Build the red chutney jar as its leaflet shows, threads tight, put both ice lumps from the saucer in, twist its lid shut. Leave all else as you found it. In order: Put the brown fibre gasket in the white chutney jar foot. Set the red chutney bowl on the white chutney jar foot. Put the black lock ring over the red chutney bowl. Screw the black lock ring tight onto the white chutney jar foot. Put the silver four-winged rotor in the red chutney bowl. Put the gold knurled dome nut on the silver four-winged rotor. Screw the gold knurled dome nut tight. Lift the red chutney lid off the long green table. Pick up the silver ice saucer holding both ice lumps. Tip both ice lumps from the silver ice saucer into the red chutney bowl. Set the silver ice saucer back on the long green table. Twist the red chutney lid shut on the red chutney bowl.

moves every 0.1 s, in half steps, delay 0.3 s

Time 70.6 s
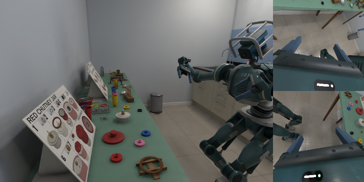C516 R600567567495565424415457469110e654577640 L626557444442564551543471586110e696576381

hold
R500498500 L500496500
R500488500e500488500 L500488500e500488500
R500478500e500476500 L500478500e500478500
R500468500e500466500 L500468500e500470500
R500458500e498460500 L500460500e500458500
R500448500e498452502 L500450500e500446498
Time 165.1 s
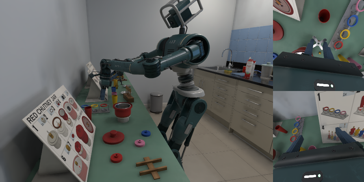C516 R442566582422557475470500595110e523529660 L445577489480598497471497596031e519527452

L499396492495510528500
R500500500 L505414481495510532500e526470458
L513440470494510533500e542482444
L524484453494512533500
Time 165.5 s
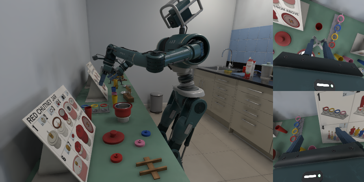C516 R442566582422557475470500595110e523529660 L445551487457590494479496598031e523518441

L533524441495512532500
L540552436495510528500
L541564438496508526500
L538564446496506522500
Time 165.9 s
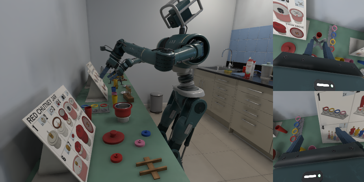C516 R442566582422557475470500595110e523529661 L449546478436577494488497599031e536518428

L533556451497506520500
L527546460497506516500
L522536469498504512500
L516526476498504510500
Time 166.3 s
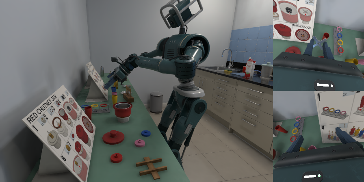C516 R442566582422557475470500595110e523529661 L457559465424564495493499600031e555523417

L513522482499502508500
L508512489
hold
hold
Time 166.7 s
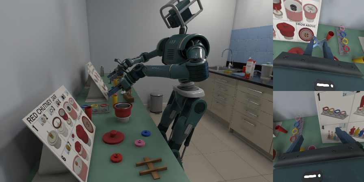C516 R442566582422557475470500595110e523529661 L461565460419558497496500600031e564525415

hold
L505504509499502492500
L509508516499502482500
L514512523501502474500
L516512527499502469500
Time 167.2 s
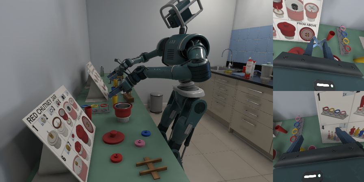C516 R442566582422557475470500595110e523529660 L462566459419558496496500600031e564524414

L517512529500502467500
L519514530500502465500
L521514530498504465500
L521512530498504465500
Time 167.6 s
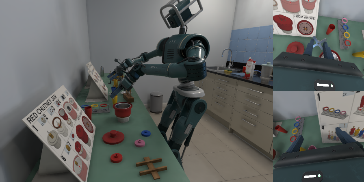C516 R442566582422557475470500595110e523529660 L464568464430571498498501600031e559523416

L521512530500502465500
L523512530500502465500
L523512530500502465500
L521510530500502465500
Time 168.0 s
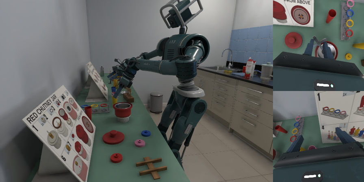C516 R442566582422557475470500595110e523529660 L469571471453588499500501600031e548523420

L521512530498502465500
L521514530498504467500
L520520528499504471500
L516526523500502476500
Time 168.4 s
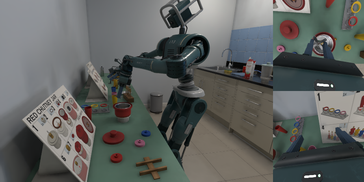C516 R442566582422557475470500595110e523529660 L474573478477597500502501600031e539523426

L512534514501500484500
L507538507499500492500
L502534502
L500526500
